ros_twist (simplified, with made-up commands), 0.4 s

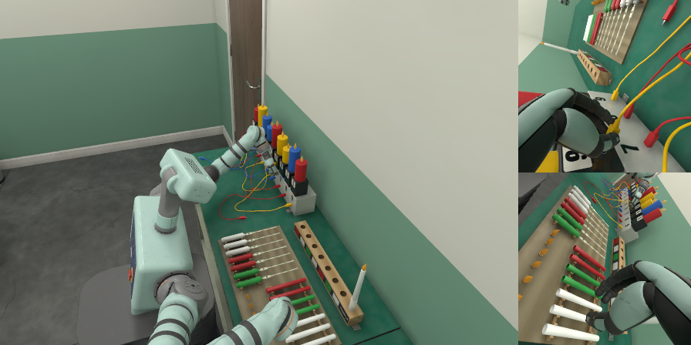R 380 -332 177, 17 -9 -98, 43 90 0, 21, tips 13 22 104, 20 56 105, 6 56 105. L 617 393 132, 42 -1 -91, 3 100 0, 7, tips 13 -31 103, 20 -51 105, 5 -51 105. Base. Camera 150 -776 1076, 25 76 -60, 95 -32 0

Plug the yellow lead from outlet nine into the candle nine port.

right_twist: {linear: {x: 0.000, y: 0.000, z: 0.000}, angular: {x: 0.00, y: 0.00, z: 0.00}}
right_gripper: {position: 0.021}
right_thumb: {thumb_x: 0.000, thumb_y: 0.000, thumb_z: 0.000}
right_index: {index_x: 0.000, index_y: 0.000, index_z: 0.000}
right_middle: {middle_x: 0.000, middle_y: 0.000, middle_z: 0.000}
left_twist: {linear: {x: 0.021, y: 0.003, z: 0.002}, angular: {x: 0.00, y: 0.00, z: 0.00}}
left_gripper: {position: 0.000}
left_thumb: {thumb_x: 0.000, thumb_y: 0.000, thumb_z: 0.000}
left_index: {index_x: 0.000, index_y: 0.000, index_z: 0.000}
left_middle: {middle_x: 0.000, middle_y: 0.000, middle_z: 0.000}
cmd_vel: {linear: {x: 0.000, y: 0.000}, angular: {z: 0.000}}
